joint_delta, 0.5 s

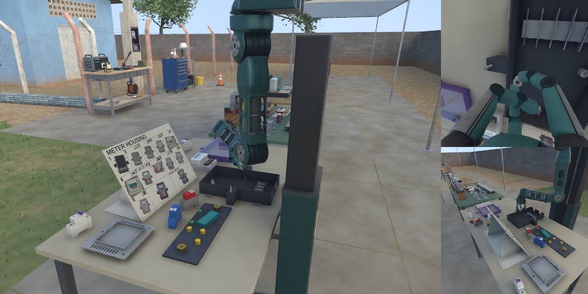R joints 46 -12 111 -52 -78 -110, 181 -285 90, -12 -26 -96, 41 87 -28, 25, tips 0 30 106, 14 8 153, -14 8 153. Torso joints 841. Base. Camera -185 959 646, 34 -88 -34, -93 -36 0

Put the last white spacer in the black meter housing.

R533503430478536560485t500500500i492495496m508495496 B500500500
